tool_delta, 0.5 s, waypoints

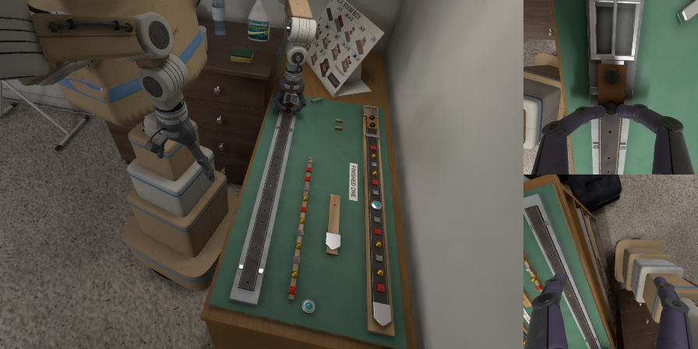R -162 543 489, 1 100 1, -89 0 46, 126, tips 0 -74 146, 0 74 147. L 134 716 937, 0 100 0, 99 0 -13, 14, tips 0 16 130, 0 -14 132. Base. Camera 757, 3 76 65, 100 -4 0

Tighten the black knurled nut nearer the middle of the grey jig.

R500500500i500500500 L501500501500500503486t500496498i500509496 B500500500
